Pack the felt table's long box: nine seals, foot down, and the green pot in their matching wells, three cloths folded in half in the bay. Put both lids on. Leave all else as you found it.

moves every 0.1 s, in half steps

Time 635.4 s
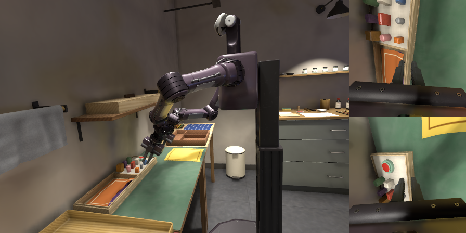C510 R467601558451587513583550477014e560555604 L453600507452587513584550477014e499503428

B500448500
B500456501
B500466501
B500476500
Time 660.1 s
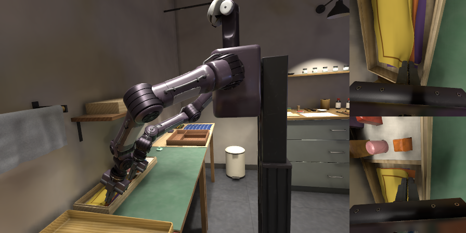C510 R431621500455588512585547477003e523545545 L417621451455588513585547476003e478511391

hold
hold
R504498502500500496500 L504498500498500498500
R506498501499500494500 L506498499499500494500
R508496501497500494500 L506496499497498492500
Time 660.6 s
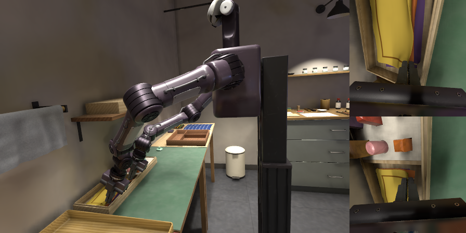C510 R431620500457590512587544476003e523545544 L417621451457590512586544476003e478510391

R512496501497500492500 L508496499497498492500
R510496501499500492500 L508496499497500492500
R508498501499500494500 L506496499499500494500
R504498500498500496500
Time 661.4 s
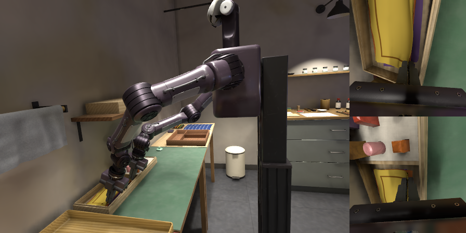C510 R432620500463592510589539476003e522545542 L419620451462592510589539476003e478510392

hold
hold
L502498500
hold
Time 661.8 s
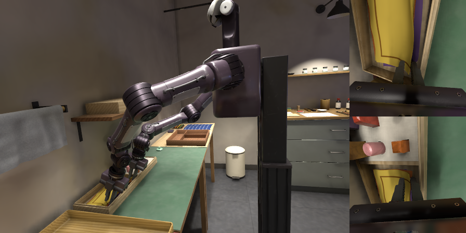C510 R432620500463592510589539476013e522545542 L419620450462592510589539476014e478510392

hold
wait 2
R506490501500500502500 L506490501
R508482499 L508482499
R512474499 L512474499500500502500
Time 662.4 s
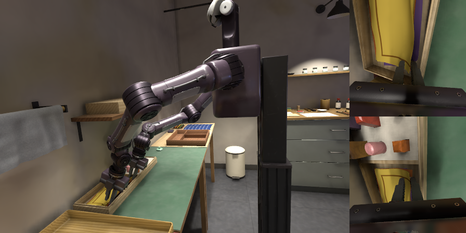C510 R433619500462592510589539476013e523545543 L419619450462592510589539476014e478509391

R518468498502500502500 L518466498
R524462497502500504500 L525460495500500504500
R529458493501500506500 L529458493501500506500
R533458493501500506500 L531458493501500506500
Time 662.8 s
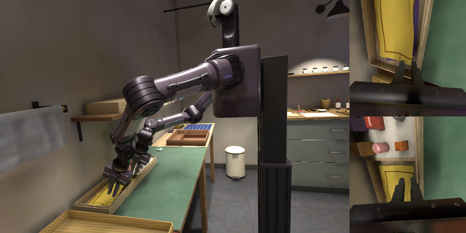C510 R437611499459591511588542476013e527547547 L424611449459591511588542476014e480505385

R533460493501500506500 L533458493501500506500
R531464495502500504500 L531462493501500506500e513480475
R527470495502500504500 L527470495502500504500
R521478496 L518478498
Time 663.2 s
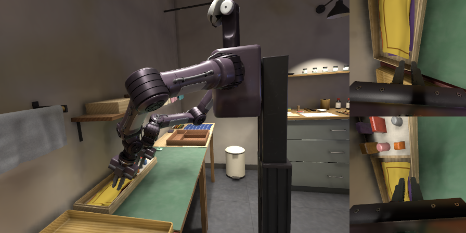C510 R444603497456589512586546477013e531551549 L430603447456589512586546477014e484501378

R514484498502500502500 L514484498500500502500
R508490499
hold
hold
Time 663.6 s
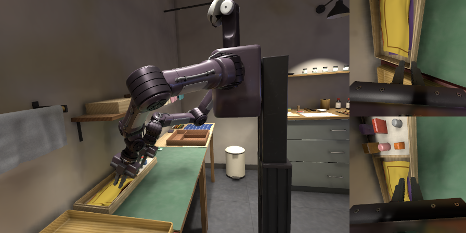C510 R446601497455588513585547477013e532551548 L432601447455588512585547477014e485501376

hold
R505498507502498500521 L502498496500500500521
R508498515504494500500 L501496492
R513500528506488499500 L499496486
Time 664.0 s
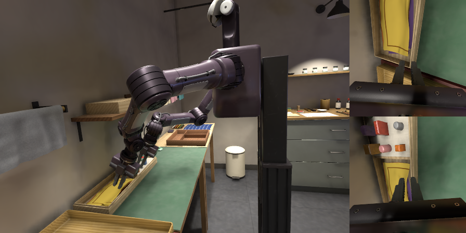C510 R446601499455588513586547481013e533551550 L431601446455589512585546477014e486500376

R516498538510484499500 L498496482
R519498550514480499500 L497496476500502502500
R522498557516476500500 L497496470
R526498559518474498500 L497496468
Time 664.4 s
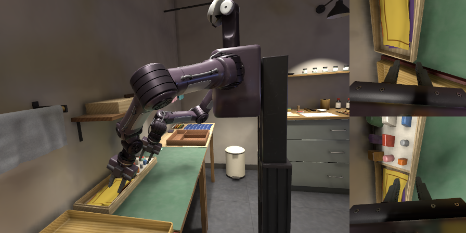C510 R450601510453587515588548501034e536550558 L430601439455588512585547476035e489500372

R526498561518474498500 L495496467
R526498561518474498500 L495498467
R526498561518474498500 L495498467502498502500
R524498561516474498500 L495496467
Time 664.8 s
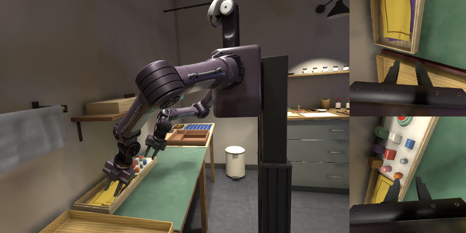C510 R456601523451585517586544525034e540545571 L429600432454588513585548477035e493499367

R523500563516474498500 L495496467
R521500565518474500500 L495496469
R519500568518474500500 L495496469
R516500572516474498500 L495496469
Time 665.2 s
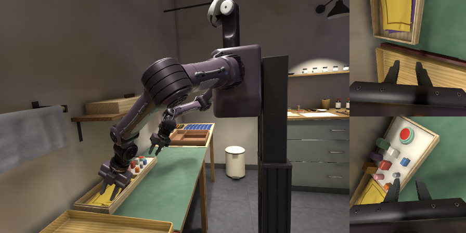C510 R460601537448583519579539547034e546536584 L427600425454588513585548477035e497498364

R514500576516474498500 L495496471
R510500579518474500500 L497496472500500502500
R505502585518474500500 L497496474
R503502589518474498500 L497498476
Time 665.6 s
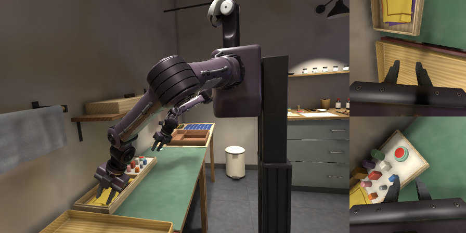C510 R461601555445581519568530567034e554525594 L426600419453587513584549477035e500498361

R502504593518474498500 L496498477
R500504595516474500500 L496498477
R498504598516472500500 L497498476500500502500e505492494
R498502596518472500500 L497496476
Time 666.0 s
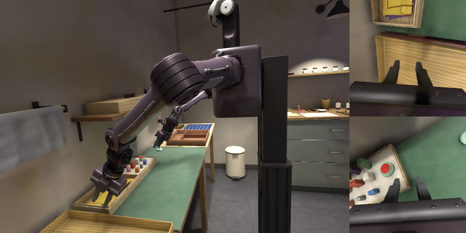C510 R460602576442579518553519583034e562517600 L425600414453587513584549477035e502497359

R500504595518474498500 L496496477
R498502594518474498500e513476509 L497498476
R498502590518474500500 L497498476
R499504582518474500500 L498498480
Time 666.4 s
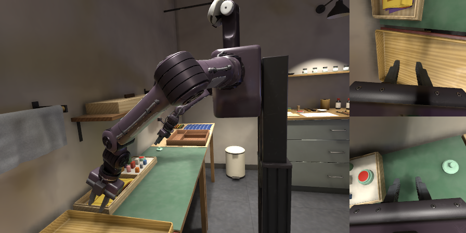C510 R459603596439578518535507593034e566512602 L423599408452587513584549477035e505497358

R500508574516476498500 L498498486
R498512580510484499500 L499498488
R499518588504494500500 L499498490
R498526590 L501500492
